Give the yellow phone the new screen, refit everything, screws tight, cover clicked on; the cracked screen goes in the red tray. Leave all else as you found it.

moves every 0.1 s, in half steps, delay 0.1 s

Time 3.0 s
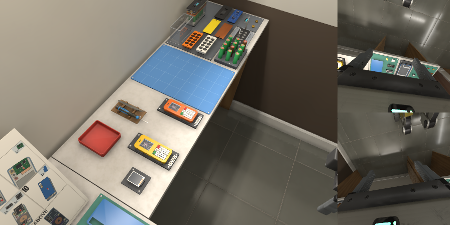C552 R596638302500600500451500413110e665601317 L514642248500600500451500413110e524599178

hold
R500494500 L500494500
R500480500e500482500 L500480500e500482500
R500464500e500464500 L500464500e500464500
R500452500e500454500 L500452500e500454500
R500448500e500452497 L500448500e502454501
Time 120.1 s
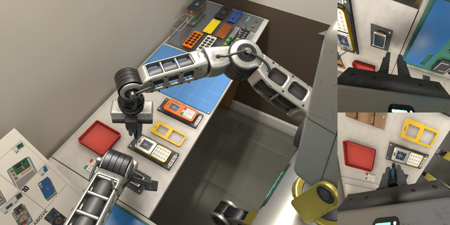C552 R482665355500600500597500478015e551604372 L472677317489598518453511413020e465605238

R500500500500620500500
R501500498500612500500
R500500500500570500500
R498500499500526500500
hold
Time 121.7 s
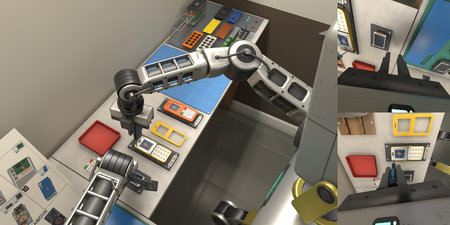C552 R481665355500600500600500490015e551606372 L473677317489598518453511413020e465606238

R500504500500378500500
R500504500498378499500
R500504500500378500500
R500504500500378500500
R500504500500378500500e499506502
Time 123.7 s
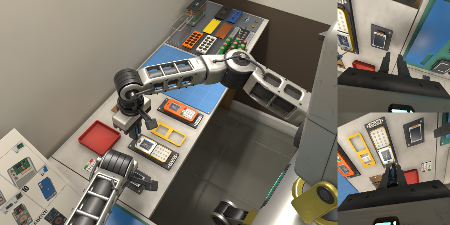C552 R481665354500600500462500407015e551615375 L473677317489598518453511413020e465606238

R500504500500428500500
hold
R500504500500494500500
hold
hold
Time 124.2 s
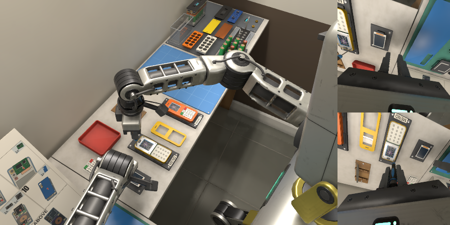C552 R481665355500600500504500400015e550615375 L473677317489598518453511413020e465606238

R500498500
R500494500500508500500
R498492499500548500500
R498496499500592500500
R500500500500614500500e501488498
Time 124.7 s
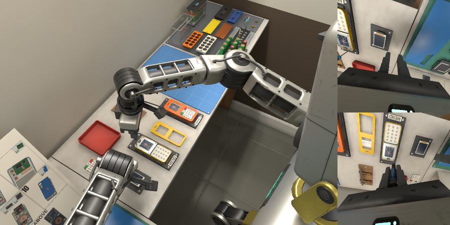C552 R481664354500600500470500404015e550614374 L473677317489598518453511413020e465606238

R500500500500620500500
R500498500500620500500
R500500500499620502500
R499500502499620502500
R499500502500622500500
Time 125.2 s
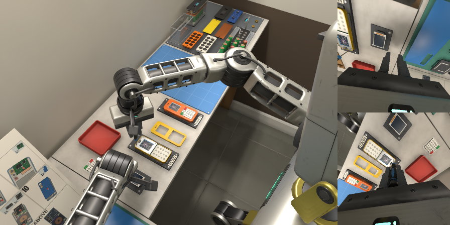C552 R481664355500600500400500494015e551612374 L473677317489598518453511413020e465606238

R500500500500620500500
R500500500500620500500
R500500503500620500500
R500500500500620500500
R500500500500620500500
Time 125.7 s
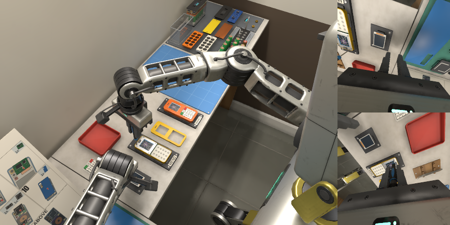C552 R481664355500600500441500581015e551611374 L472677317489598518453511413020e465606238

R500500500500620500500
R500500500500620500500e502484497
R502500501500620500500
R500498500500620500500
R500500500500620500500
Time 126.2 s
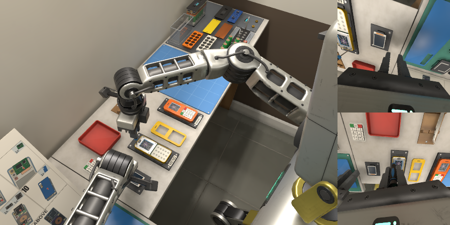C552 R481664355500600500545500589015e551608373 L472677317489598518453511413020e465605238

R501500498500620500500
R501500498500622500500
R502500501500622500500
R500500500500620500500
R500500500500620500500
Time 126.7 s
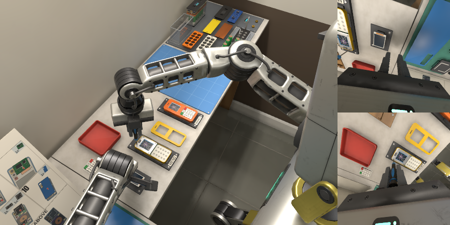C552 R481664355500600500600500499015e551605372 L472677317489598518453511413020e465605238

R501500498500620500500
R500500500500620500500
R498500499500612500500
R498500499500570500500
R501500498500526500500
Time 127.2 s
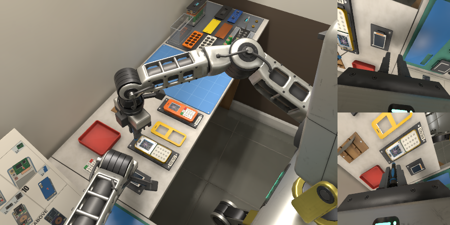C552 R481664354500600500555500417015e551602371 L472677317489598518453511413020e465605238

hold
hold
R500502503
R502504501
R502506501
R500508500500492500500
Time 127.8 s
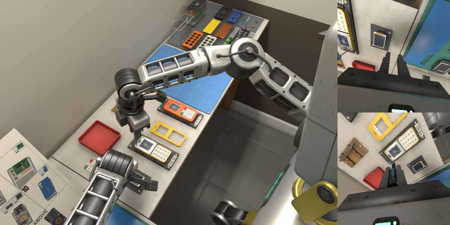C552 R482665355500600500555500416015e551602371 L472677317489598518453511413020e465605238

R499506502500452500500
R499506502500406500500
R499506502500384500500
R499506502500380500500
R499506502500378500500
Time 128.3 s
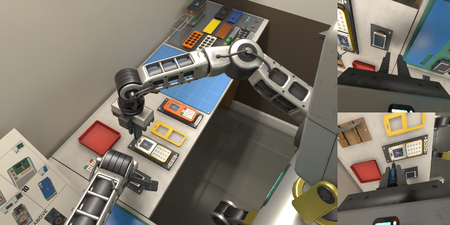C552 R482665355500600500595500469015e551605372 L473677317489598518453511413020e465605238

R499506502500378500500e500508503
R499506502500378500500
R499506502500378500500
R499506502500378500500
R499506502500378500500
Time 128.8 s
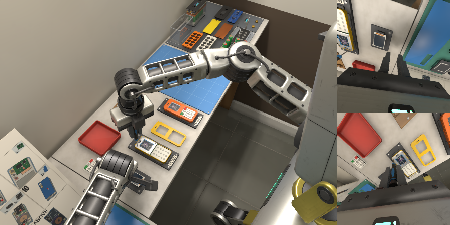C552 R481665355500600500570500571015e551608373 L473677317489598518453511413020e465606238

R497506500500378500500
R497506500499378502500
R498506499499378502500
R500506500499378502500
R498506499500378500500
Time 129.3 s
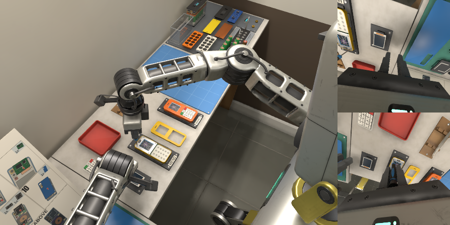C552 R481665355500600500468500595015e551610374 L473677317489598518453511413020e465606238

R498506499500378500500
R501506498500378500500
R501506498498378499500
R501506498498378499500
R501506498498378499500
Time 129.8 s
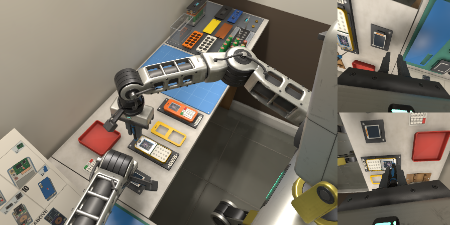C552 R481665355500600500401500514015e551613374 L473677317489598518453511413020e465606238

R501506498500378500500
R501506498501378498500
R503506500500378497500
R503506500500378497500
R503506500500378497500
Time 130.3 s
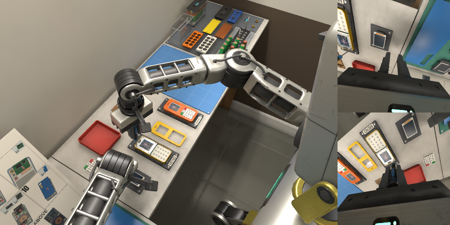C552 R481665355500600500443500418015e551614375 L472677317489598518453511413020e465606238

R503506500501386498500
R503506500501428498500
R502506501498472499500
hold
hold
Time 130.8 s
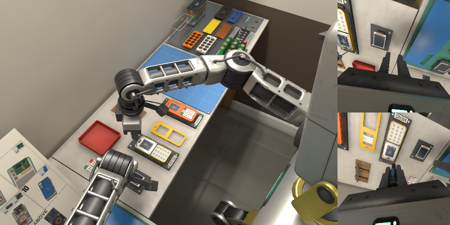C552 R481665355499600500505500400015e551615375 L473677317489598518453511413020e465606238

R501500498
R501496498501508498500
R500494500501548498500
R500496500500592500500e501488498
R500500500500616500500
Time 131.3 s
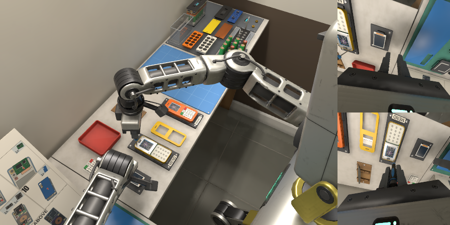C552 R482664355500600500481500402015e551614374 L473677317489598518453511413020e465606238

R500500500500620500500
R498500499500620500500
R498500499500620500500
R497500500499620502500
R499500502499620502500
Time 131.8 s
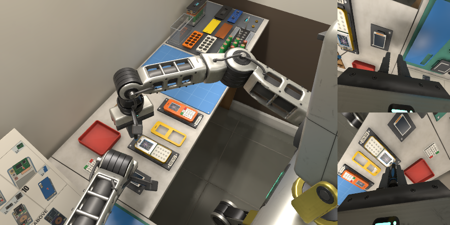C552 R481664354500600500404500472015e551612374 L472677317489598518453511413020e465606238

R500500503500620500500
R500500500500620500500
R500498500500620500500
R500498500500620500500e498486496
R500500500500620500500
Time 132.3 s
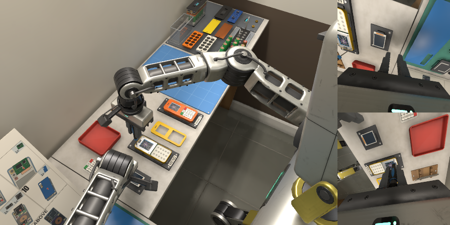C552 R481664355500600500432500573015e551610374 L472677317489598518453511413020e465606238

R500500500500620500500
R502500501500620500500
R500500503500620500500
R502500501500620500500
R500500500500620500500
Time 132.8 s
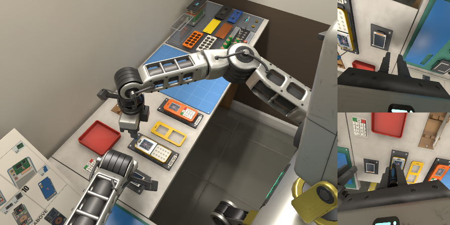C552 R481664355500600500534500594015e551608374 L472677317489598518453511413020e465606238

R500500500500620500500
R501500498500620500500
R503500500500620500500e502480494
R503500500500620500500
R500500500500620500500
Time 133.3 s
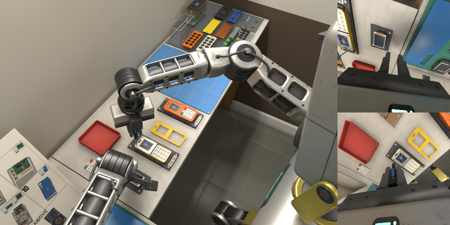C552 R482664355500600501599500512015e552604372 L472677317489598518453511413020e465606238

R500500500498620499500
R500500500500620500500
R501500498500612500500
R500500497500572500500
hold
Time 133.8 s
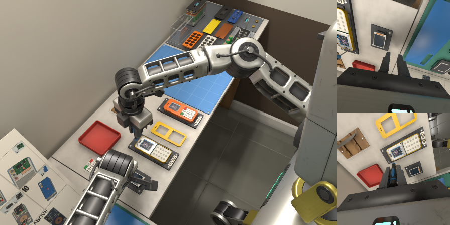C552 R482664355500600500560500420015e551601371 L472677317489598518453511413020e465606238

R500500500500504500500
hold
hold
R499502502
R497504500
R498506499
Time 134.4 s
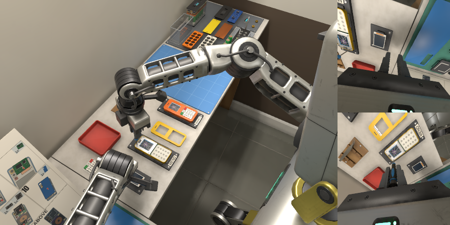C552 R482665355500600500556500417015e551602371 L472677317489598518453511413020e465606238

R500508500500492500500
R502506501500452500500
R502504501500406500500
R500504500500384500500
R499504502500380500500
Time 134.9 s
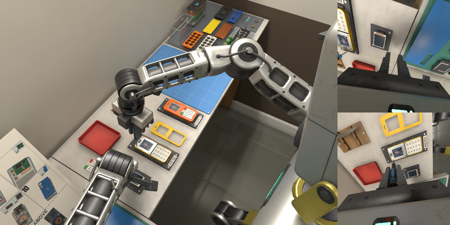C552 R481665355500600500591500460015e551604372 L473677317489598518453511413020e465606238

R499504502500378500500
R499504502500378500500
R500504500500380500500
R500504500500380500500
R500504500500378500500
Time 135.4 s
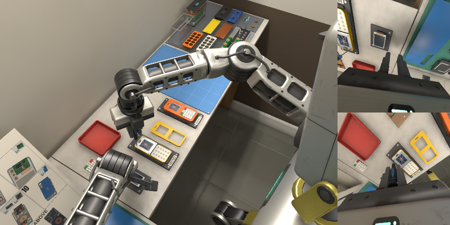C552 R481665355500600500578500563015e551607373 L473677317489598518453511413020e465606238

R500504500500378500500
R500504500500378500500
R500504500500378500500
R500504500500378500500
R500504500500380500500
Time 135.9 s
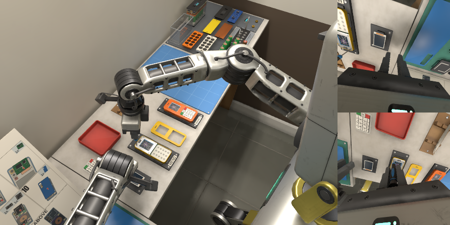C552 R481665355499600500478500598015e551610374 L473677317489598518453511413020e465606238

R500504500501380498500
R500504500501378498500
R500504500500378500500
R502504501500378500500
R500504500500378500500
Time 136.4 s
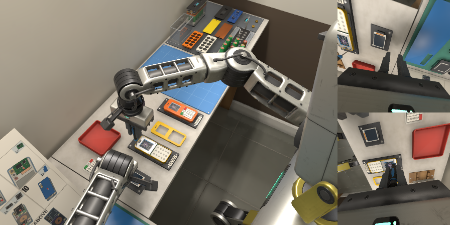C552 R481665354500600500403500524015e551612374 L473677317489598518453511413020e465606238

R500504500500378500500
R500504500500380500500
R502504501500380500500
R502504501500378500500
R502504501500378500500
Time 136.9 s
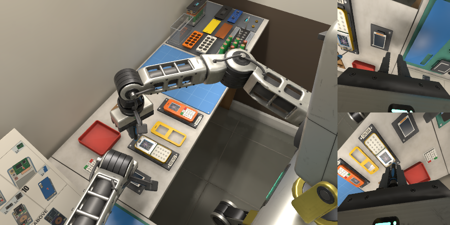C552 R481665354500600500434500424015e551614375 L473677317489598518453511413020e465606238

R500504500501378498500e501500498
R500504500501386498500
R500504500500428500500
R500504500500472500500
hold
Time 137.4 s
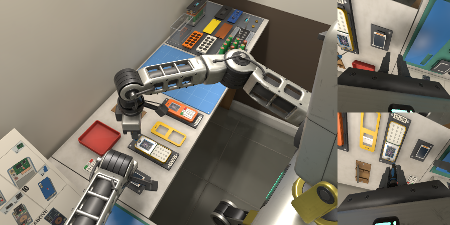C552 R481665355500600500505500400015e551614375 L473677317489598518453511413020e465606238

R500504500
hold
R500500500
R500494500500508500500
R500494500500550500500
R500496500500594500500
